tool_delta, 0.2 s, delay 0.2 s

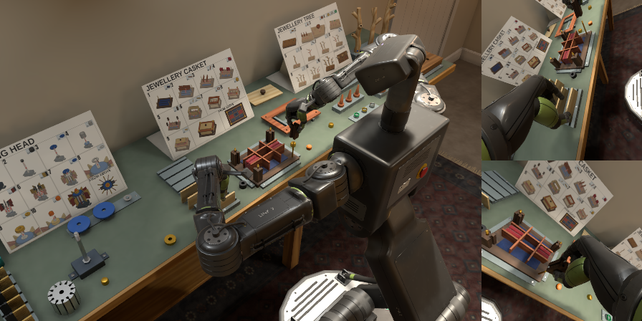R 182 968 1256, -1 100 0, -71 -1 70, 10, tips 15 28 124, 15 61 126, 7 45 63, -10 43 56, -22 42 51. L -62 1001 971, 1 100 0, -13 0 -99, 18, tips 15 -24 124, 15 -70 126, 7 -43 74, -10 -40 66, -22 -39 60. Base. Camera 1125, -1 67 75, 100 1 0

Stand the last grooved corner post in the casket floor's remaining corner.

R500497514502500506490t501511498i502488496m500500500r500500500l500500500 L500500500500500500501t500500500i500500500m500500500r500500500l500500500 B500500500
